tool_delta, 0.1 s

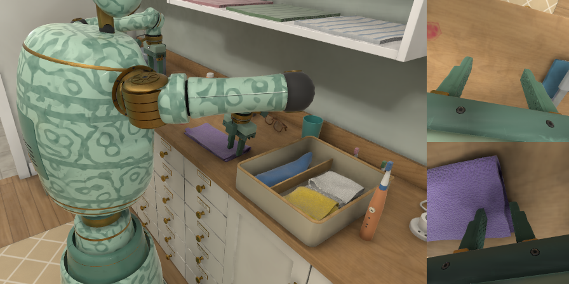R 91 571 966, -8 99 11, 62 14 -77, 34. L -228 435 1350, 0 100 -1, -58 1 82, 70. Base. Camera 600, 2 49 87, 100 -3 0

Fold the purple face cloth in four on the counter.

R500501506500500500500 L502511498500500500500
